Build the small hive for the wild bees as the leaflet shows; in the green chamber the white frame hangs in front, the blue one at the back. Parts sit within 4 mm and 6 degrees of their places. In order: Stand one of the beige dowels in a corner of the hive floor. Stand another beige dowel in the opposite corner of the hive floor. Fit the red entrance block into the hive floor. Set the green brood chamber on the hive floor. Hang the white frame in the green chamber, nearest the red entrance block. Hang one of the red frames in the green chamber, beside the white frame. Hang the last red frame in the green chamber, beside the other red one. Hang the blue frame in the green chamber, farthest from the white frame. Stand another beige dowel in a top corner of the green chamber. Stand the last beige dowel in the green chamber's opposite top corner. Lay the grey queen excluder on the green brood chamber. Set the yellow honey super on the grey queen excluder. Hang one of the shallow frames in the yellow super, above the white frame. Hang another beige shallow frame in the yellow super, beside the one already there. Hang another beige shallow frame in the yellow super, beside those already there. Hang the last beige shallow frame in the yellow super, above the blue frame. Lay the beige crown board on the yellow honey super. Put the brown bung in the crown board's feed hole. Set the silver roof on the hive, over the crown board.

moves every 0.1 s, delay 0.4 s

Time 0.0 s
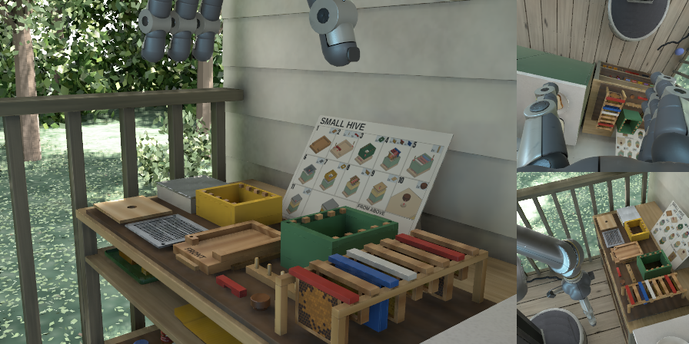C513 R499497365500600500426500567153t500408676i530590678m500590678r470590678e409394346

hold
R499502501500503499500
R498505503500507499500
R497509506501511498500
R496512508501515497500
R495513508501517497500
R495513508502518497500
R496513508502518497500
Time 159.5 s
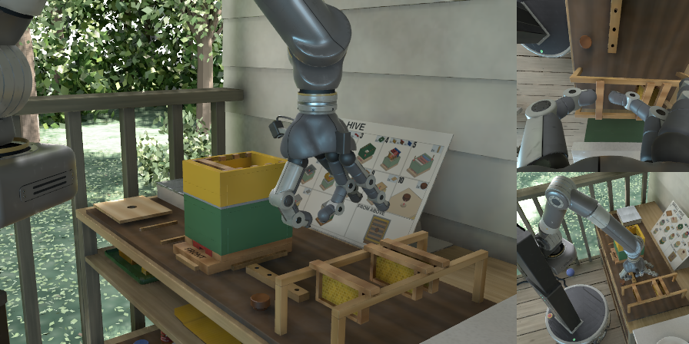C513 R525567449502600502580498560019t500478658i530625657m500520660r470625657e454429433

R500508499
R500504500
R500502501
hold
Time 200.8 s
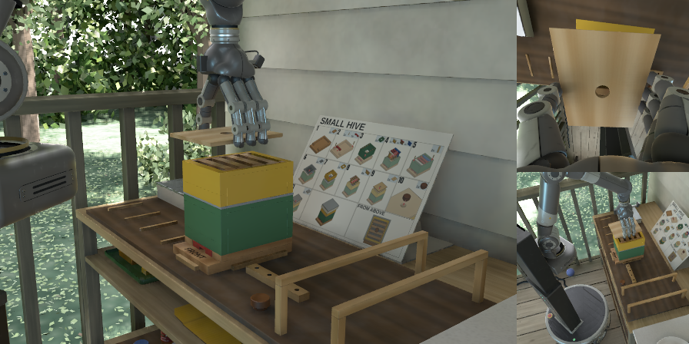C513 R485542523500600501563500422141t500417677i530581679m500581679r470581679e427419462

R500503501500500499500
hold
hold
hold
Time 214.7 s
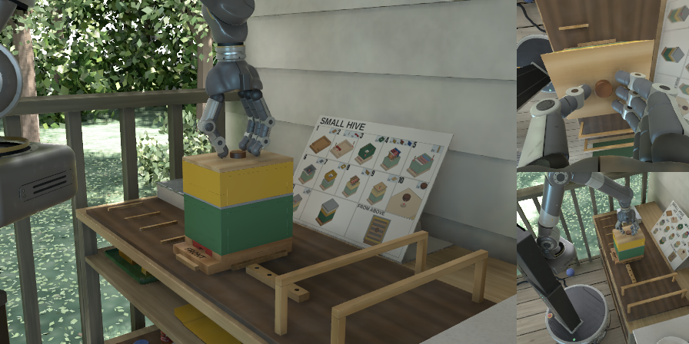C513 R489549524505600504588493546044t500467675i530530677m500534678r470530677e435421460

R500496500
hold
hold
R500494500t500495500i500506500m500504500r500505500
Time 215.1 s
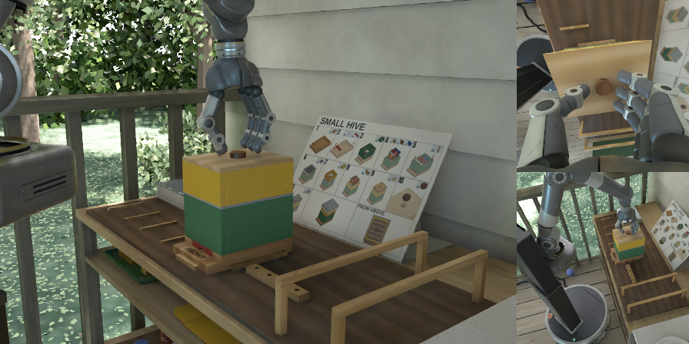C513 R489547524505600505588493546046t500465676i530532678m500534678r470532678e434421460

R499487501t500486500i500514500m500513500r500514500
R497480506t500479500i500521500m500521500r500521500
R495477513t500474500i500525500m500525500r500525500
R492485522500499501500t500472500i500526500m500526500r500525500
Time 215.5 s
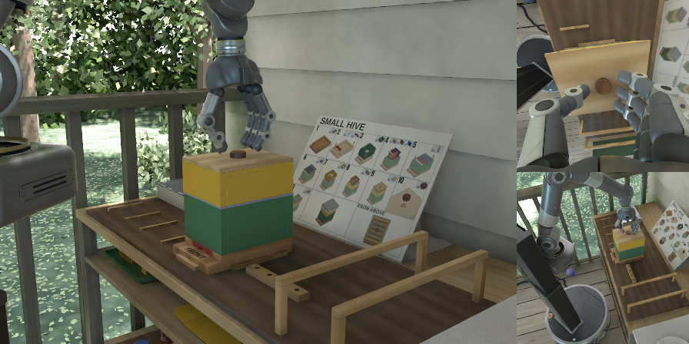C513 R489546524505600504588493546046t500465676i530533678m500534678r470533678e433420459

R489498531499498501500t500471500i500522500m500525500r500525500
R487511539499498501500t500477500i500520500m500521499r500522500
R486519545499498501500r500513500
R484522546499498501500i500508499r500506499
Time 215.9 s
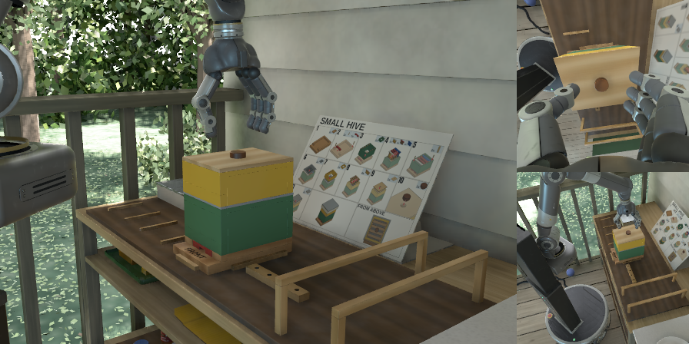C513 R488537528505600505588493546092t500442676i530557679m500558679r470557678e430419458

R484522546500497500500
R484522546500497500500e515521530
R484522546500498501500
R485522545500498501500
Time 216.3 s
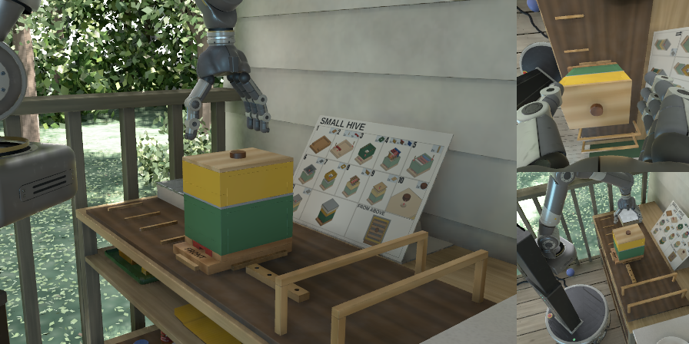C513 R481542546503600503587496549142t500416676i530581679m500582678r470582678e435423468

R484522546501497500500
R484522546501497500500
R484522546500498500500
R485522545500498500500
